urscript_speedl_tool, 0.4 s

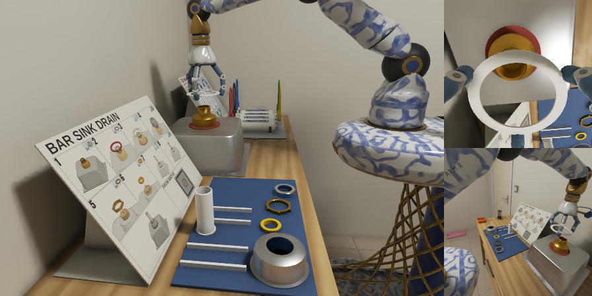R -68 158 953, -1 100 -1, 70 0 -72, 107, tips 0 -63 146, 54 30 147, -52 30 147. Base. Camera 1202, -1 35 94, 100 4 0

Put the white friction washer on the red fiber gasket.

speedl(in_tool([0.035, -0.038, 0.053, 0.00, 0.00, -0.10]), a=5)
rq_move(90)
set_thumb([0.000, 0.000, 0.000])
set_index([0.000, 0.000, 0.000])
set_middle([0.000, 0.000, 0.000])
set_base([0.000, 0.000, 0.000])
